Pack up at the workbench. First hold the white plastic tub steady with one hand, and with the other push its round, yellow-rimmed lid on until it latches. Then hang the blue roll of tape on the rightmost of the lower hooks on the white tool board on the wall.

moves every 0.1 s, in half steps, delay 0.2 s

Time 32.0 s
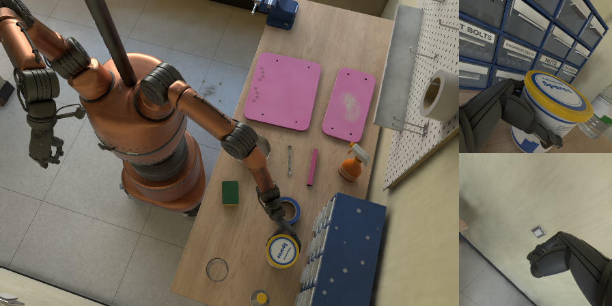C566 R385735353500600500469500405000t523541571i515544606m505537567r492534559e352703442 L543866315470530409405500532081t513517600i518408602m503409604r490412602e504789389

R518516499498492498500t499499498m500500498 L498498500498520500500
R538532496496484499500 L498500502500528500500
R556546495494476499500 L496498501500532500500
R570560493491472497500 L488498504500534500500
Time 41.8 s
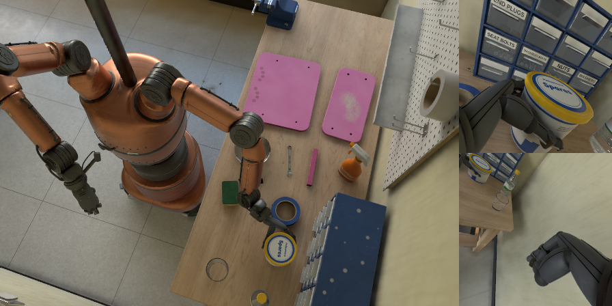C566 R393800340500600500545500410000t518537567i514540605m505536563r492534556e338720416 L540866318502529404400500498081t512520599i518405601m503407603r489410602e510790399

Lt498500499i500496497r500492495
Lt498498500i500499499
hold
hold
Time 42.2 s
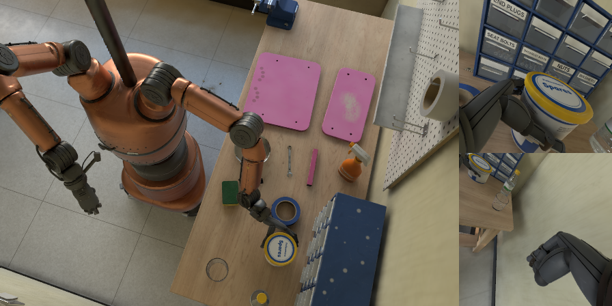C566 R393800340500600500545500410000t518537567i514540605m505536563r492534556e338720416 L540866318502529404400500498081t513523596i518399597m503400599r489400596e510790399

L498494514t500498502i500506504m500505504r500505504
L499490533t500489507i500512507m500511507r500511507
L500484549502500500500i500512507m500512506r500511506
L499482557506502499500t500490504i500513504m500513503r500513503
